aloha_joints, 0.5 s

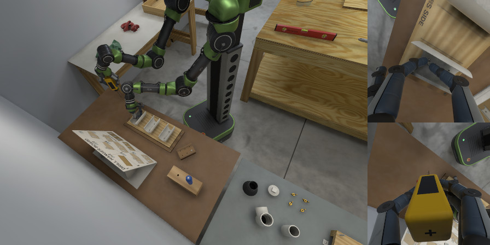R joints -12 37 97 -22 -99 -156, 664 -141 1093, -1 0 -100, -92 39 1, 35, tips 0 -26 144, 12 27 146, -12 27 146. L joints -25 29 77 -36 -97 -110, 611 35 902, -7 -4 -100, 60 80 -7, 42, tips 0 9 145, 12 -10 147, -12 -90 139. Torso joints 642. Base. Camera 565 839 1907, -16 -49 -86, -87 49 -11
[-0.437, 0.501, 1.350, -0.624, -1.700, -1.924, 0.33, 0.000, 0.009, 0.145, 0.012, -0.010, 0.147, -0.012, -0.090, 0.139, -0.206, 0.649, 1.693, -0.382, -1.736, -2.715, 0.28, 0.000, -0.026, 0.144, 0.012, 0.027, 0.146, -0.012, 0.027, 0.146, 0.642, 0.000, 0.000, 0.000]

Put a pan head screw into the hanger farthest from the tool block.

[-0.436, 0.498, 1.341, -0.621, -1.690, -1.917, 0.21, 0.000, 0.006, 0.144, 0.012, -0.006, 0.145, -0.012, -0.090, 0.139, -0.206, 0.650, 1.694, -0.382, -1.738, -2.716, 0.16, 0.000, 0.006, 0.131, 0.012, -0.002, 0.135, -0.012, -0.001, 0.136, 0.642, 0.000, 0.000, 0.000]
